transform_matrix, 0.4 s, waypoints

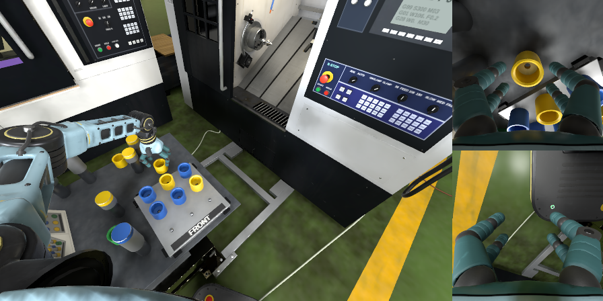R 87 -234 509, 0 0 -100, 0 100 0, 63, tips 19 -40 131, 19 40 131, -19 40 131, -19 -40 131. L 508 452 878, 0 0 -100, 36 -93 0, 60, tips 19 38 130, 19 -38 131, -19 -38 131, -19 38 131. Base. Head 17 49. Camera 127 24 1508, 63 19 -75, 30 -96 0
right matrix: -1.000 0.000 -0.002 0.087 0.000 1.000 -0.001 -0.234 0.002 -0.001 -1.000 0.509; gripper: 0.063; thumb: 0.019 -0.040 0.131; index: 0.019 0.040 0.131; middle: -0.019 0.040 0.131; ring: -0.019 -0.040 0.131
left matrix: 0.932 0.362 0.001 0.508 0.362 -0.932 0.001 0.452 0.001 -0.001 -1.000 0.878; gripper: 0.060; thumb: 0.019 0.038 0.130; index: 0.019 -0.038 0.131; middle: -0.019 -0.038 0.131; ring: -0.019 0.038 0.131
base: 0.000 0.000 0.000
head: 0.300 0.850

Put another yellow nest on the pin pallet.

right matrix: -1.000 0.000 -0.001 0.087 0.000 1.000 -0.002 -0.234 0.001 -0.002 -1.000 0.509; thumb: 0.019 -0.039 0.131
left matrix: 0.932 0.363 0.003 0.508 0.363 -0.932 0.002 0.452 0.003 -0.001 -1.000 0.849; index: 0.019 -0.039 0.131
